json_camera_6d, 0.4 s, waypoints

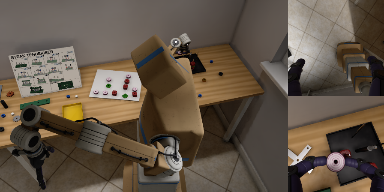R 271 -321 1821, 2 20 98, 100 7 -3, 30, tips 0 -24 130, 0 22 130. L -379 281 948, -1 64 77, -2 -77 64, 126, tips 0 75 146, 0 -74 147. Base. Camera 1336, 1 -64 -77
{"right": {"position": [0.271, -0.321, 1.821], "rotation": [0.076, -0.977, 0.199, 0.997, 0.072, -0.031], "gripper": 0.030, "thumb": [0.000, -0.024, 0.130], "index": [0.000, 0.022, 0.130]}, "left": {"position": [-0.379, 0.281, 0.948], "rotation": [-1.000, 0.009, -0.021, -0.020, -0.771, 0.636], "gripper": 0.126, "thumb": [0.000, 0.075, 0.146], "index": [0.000, -0.074, 0.147]}, "base": [0.000, 0.000, 0.000]}

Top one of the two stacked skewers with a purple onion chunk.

{"right": {"position": [0.300, -0.329, 1.828], "rotation": [0.086, -0.976, 0.201, 0.996, 0.080, -0.041], "gripper": 0.015, "thumb": [0.000, -0.018, 0.128], "index": [0.000, 0.014, 0.126]}, "left": {"position": [-0.378, 0.281, 0.948], "rotation": [-1.000, 0.009, -0.020, -0.020, -0.771, 0.637], "gripper": 0.126, "thumb": [0.000, 0.075, 0.146], "index": [0.000, -0.074, 0.147]}, "base": [0.000, 0.000, 0.000]}
